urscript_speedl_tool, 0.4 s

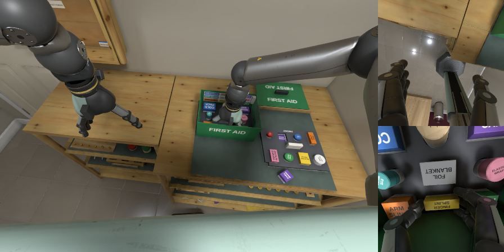R 169 650 420, 0 100 0, 99 0 -13, 67, tips 0 -42 145, 23 34 146, 0 43 146, -23 34 146. L -226 409 272, 0 100 0, 100 0 5, 126, tips 0 76 145, 23 -74 147, 0 -74 147, -23 -74 147. Base. Camera 1551, 0 83 55, 100 0 0

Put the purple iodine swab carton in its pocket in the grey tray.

speedl(in_tool([0.000, -0.001, -0.006, 0.00, 0.00, 0.00]), a=5) # right
rq_move(97) # right
set_thumb([0.000, -0.016, 0.000]) # right
set_index([0.000, 0.024, 0.000]) # right
set_middle([0.000, 0.014, 0.000]) # right
set_ring([0.000, 0.024, 0.000]) # right
speedl(in_tool([0.000, 0.000, 0.000, 0.00, 0.00, 0.00]), a=5) # left
rq_move(0) # left
set_thumb([0.000, 0.000, 0.000]) # left
set_index([0.000, 0.000, 0.000]) # left
set_middle([0.000, 0.000, 0.000]) # left
set_ring([0.000, 0.000, 0.000]) # left
set_base([0.000, 0.000, 0.000])
